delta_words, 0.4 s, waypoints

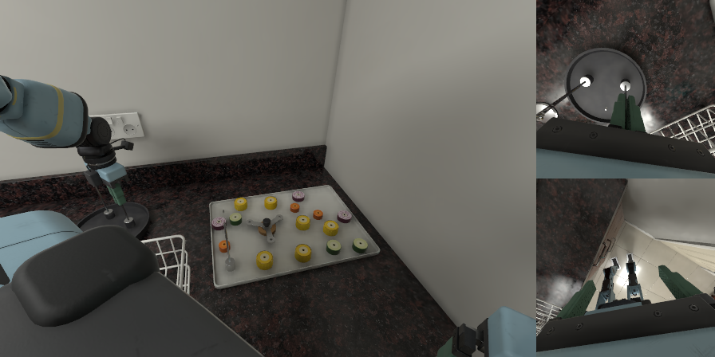R 245 334 68, 3 100 3, 82 0 -57, 110. L -426 434 534, 1 100 1, 84 0 -55, 4. Base. Head 35 34. Camera 553, 0 56 83, 100 0 0

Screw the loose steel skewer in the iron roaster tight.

R right 0 L right 0 cw 30 close 4 B500500500 E500500
